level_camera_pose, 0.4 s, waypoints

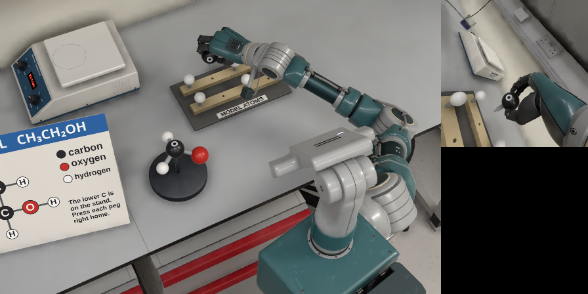R -42 1377 1223, -36 78 51, -81 -54 25, 38, tips 16 19 124, 24 73 125, 6 72 125, -10 42 57, -22 41 52. Camera 1528, -1 83 56, 100 1 0
R490844556464578551419446525038t500500500i500500500m500500500r500500500l500500500

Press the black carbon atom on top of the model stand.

R484828535454579540412453491023t500508498i499497500m500496499r500500501l501499500
